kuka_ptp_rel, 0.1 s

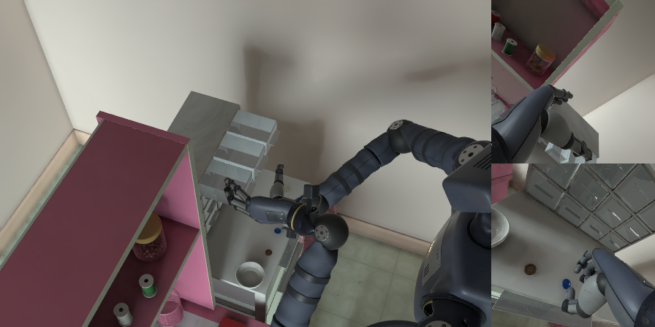R joints 45 38 -80 94 15 -63 81, 542 -174 19, 0 0 -100, 99 -16 0, 18, tips 17 24 106, 17 70 108, 6 44 74, -10 40 66, -22 39 59. L joints 64 21 -40 130 19 -95 132, 537 20 558, 57 -80 -21, -79 -60 11, 96, tips 15 12 123, 21 -106 124, 4 -106 125, -13 -107 122, -28 -104 102. Torso joints 739. Camera 251 729 1663, 23 -54 -81, -93 -37 -2

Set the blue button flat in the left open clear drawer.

R: PTP_REL {A1 -0.41, A2 -0.38, A3 -0.06, A4 -0.83, A5 -0.49, A6 0.56, A7 0.18}
R: GRIP(18.1)
